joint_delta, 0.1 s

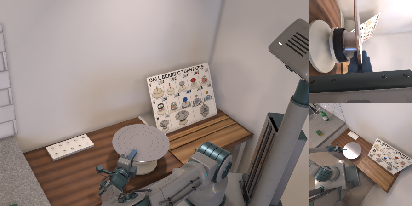R joints -53 80 -51 129 -29 46 56, 330 -193 118, -31 -95 2, 1 1 100, 6. Torso joints 536. Base. Camera 326 865 1060, -4 -84 -54, -99 -2 10

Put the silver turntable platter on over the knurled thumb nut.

R500501500499500502501494 B500500500
